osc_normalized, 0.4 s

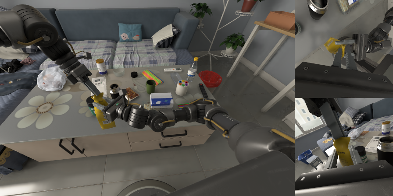R 540 78 704, 70 71 -7, 70 -71 -13, 38. L 550 79 755, -29 -40 -87, -74 -49 47, 14. Base. Camera 128 -24 1099, 67 -21 -71, -30 -95 0

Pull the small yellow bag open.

[-0.002, -0.005, -0.002, 0.000, 0.000, 0.000, 0.31, 0.033, 0.039, 0.089, 0.000, 0.000, 0.000, 0.75, 0.000, 0.000, 0.000]
